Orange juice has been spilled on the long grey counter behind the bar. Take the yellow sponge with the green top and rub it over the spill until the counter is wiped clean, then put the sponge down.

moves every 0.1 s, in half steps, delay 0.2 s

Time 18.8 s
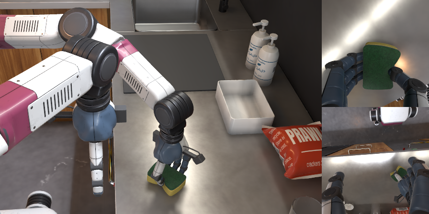C540 R473650380500600500489500599126t500425645i523574647m500574647r477574647e431590313 L512709421500600500438500421039t500530645i523474647m500474647r477474646e453629469

hold
Lt500494499i500501500m500502500r500502500
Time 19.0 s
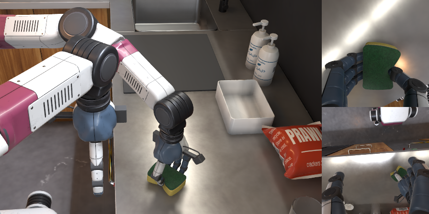C540 R473650380500600500489500599126t500425645i523574647m500574647r477574647e431590313 L512709421500600500438500421039t500530645i523474647m500474647r477474646e453629469

Lt500504500i500493500m500493500r500493500
Lt500512500i500485500m500485500r500485500
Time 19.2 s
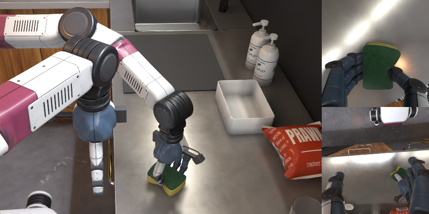C540 R473650380500600500489500599126t500425645i523574647m500574647r477574647e431590313 L512709421500600500438500421039t500530645i523474647m500474647r477474646e453629469

Lt500514500i500485500m500485500r500485500
Lt500512499i500488499m500488499r500487499
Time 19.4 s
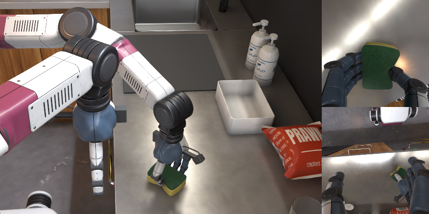C540 R473650380500600500489500599126t500425645i523574647m500574647r477574647e431590313 L512709421500600500438500421051t500535645i523467647m500467647r477467647e453629469

Lt500509499i500494499m500494499r500494499
Lt500504500i500498500m500498500r500498500
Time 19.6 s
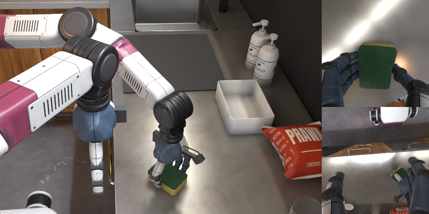C540 R473650380500600500489500599126t500425645i523574647m500574647r477574647e431590313 L512709421500600500438500421067t500543645i523458647m500458647r477459647e453629469

Lt500502500i500499500m500499500r500499500
L500490500t500509500i500491500m500491500r500491500
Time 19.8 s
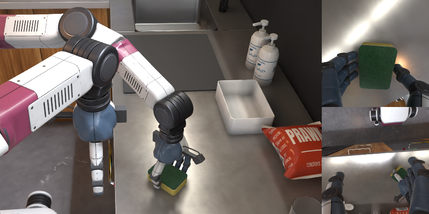C540 R473650380500600500489500599126t500425645i523574647m500574647r477574647e431590313 L512709421500600500438500421073t500546645i523456646m500456647r477456646e453629469

L499478502t500509500i500490500m500490500r500490500
L497458505
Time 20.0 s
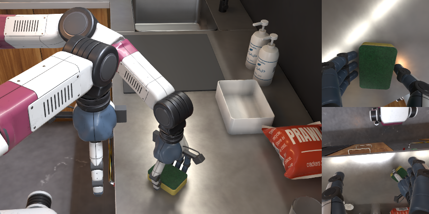C540 R473650380500600500489500599126t500425645i523574647m500574647r477574647e431590313 L512708421500600500438500421076t500548645i523454647m500454647r477454646e453629469

L495440513
L487428525
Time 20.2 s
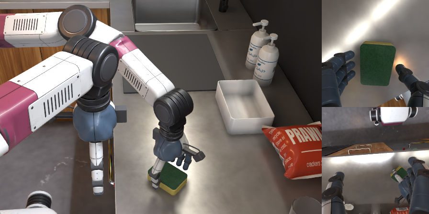C540 R473650380500600500489500599126t500425645i523574647m500574647r477574647e431590313 L512705421500600500438500421089t500554645i523447647m500447647r477447646e453626470

L479422539e487442553
L472428555
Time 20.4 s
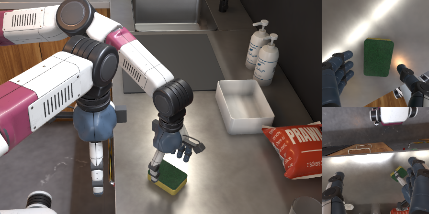C540 R473650380500600500489500599126t500425645i523574647m500574647r477574647e431590313 L511697423501600500438500421091t500555645i523446647m500446647r477446646e451620473

L466438568
L467454567
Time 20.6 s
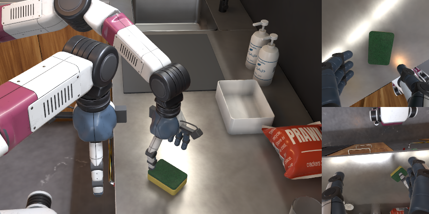C540 R473650380500600500489500599126t500425645i523574647m500574647r477574647e431590313 L508689429501600500438501421092t500555645i523446647m500446647r477446646e450613481

L472470555
L481486535
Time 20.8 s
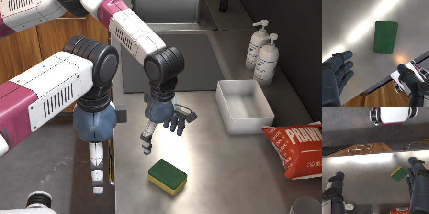C540 R473650380500600500489500599126t500425645i523574647m500574647r477574647e431590313 L504684436501600500438501421092t500555645i523446647m500446647r477446646e447607489

L494494515
hold
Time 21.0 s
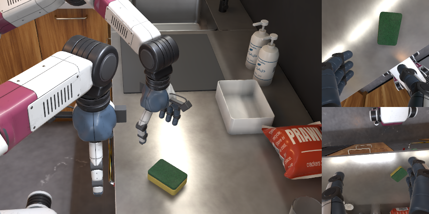C540 R473650380500600500489500599126t500425645i523574647m500574647r477574647e431590313 L502682440501600500438500421092t500555645i523446647m500446647r477446646e445605493

hold
hold
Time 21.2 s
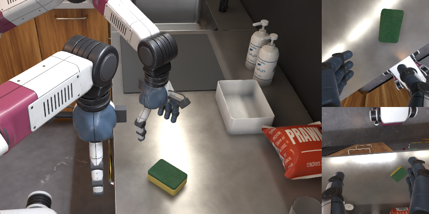C540 R473650380500600500489500599126t500425645i523574647m500574647r477574647e431590313 L502682441501600500438500421092t500555645i523446647m500446647r477446646e445604493

hold
hold
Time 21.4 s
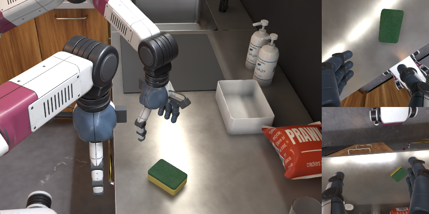C540 R473650380500600500489500599126t500425645i523574647m500574647r477574647e431590313 L502682441500600500438500421092t500555645i523446647m500446647r477446646e445605493

hold
hold
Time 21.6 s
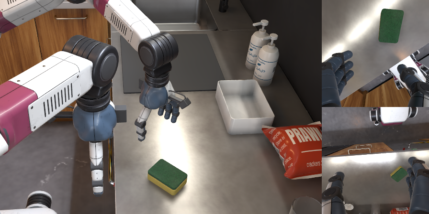C540 R473650380500600500489500599126t500425645i523574647m500574647r477574647e431590313 L502682441500600500438500421092t500555645i523446647m500446647r477446646e445605493

hold
hold
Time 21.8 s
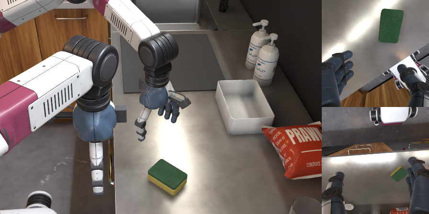C540 R473650380500600500489500599126t500425645i523574647m500574647r477574647e431590313 L502682441500600500438500421092t500555645i523446647m500446647r477446646e445605493

hold
hold
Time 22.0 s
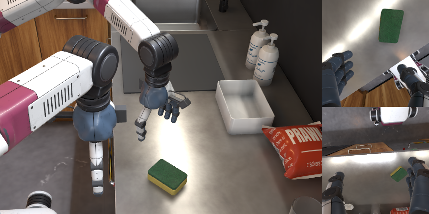C540 R473650380500600500489500599126t500425645i523574647m500574647r477574647e431590313 L502682441500600500438500421092t500555645i523446647m500446647r477446646e445605493

hold
hold
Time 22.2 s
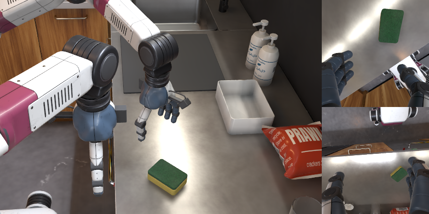C540 R473650380500600500489500599126t500425645i523574647m500574647r477574647e431590313 L502682441500600500438500421092t500555645i523446647m500446647r477446646e445605493

hold
hold
